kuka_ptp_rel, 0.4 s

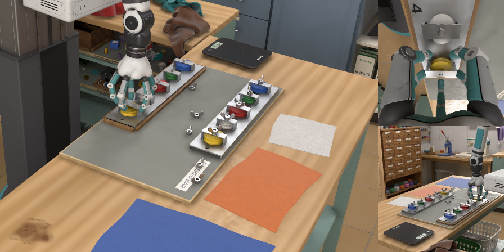R joints 15 32 132 -22 14 53, 420 -119 60, 1 -10 -99, 69 -72 8, 69, tips 0 -42 147, 40 -13 146, 25 35 147, -25 34 146, -41 -13 147. Torso joints 806. Camera 1429 -1388 997, -45 72 -53, 82 57 7

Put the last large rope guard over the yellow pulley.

PTP_REL {A1 -0.30, A2 0.10, A3 0.03, A4 -0.19, A5 -0.09, A6 0.50}
GRIP(53.8)
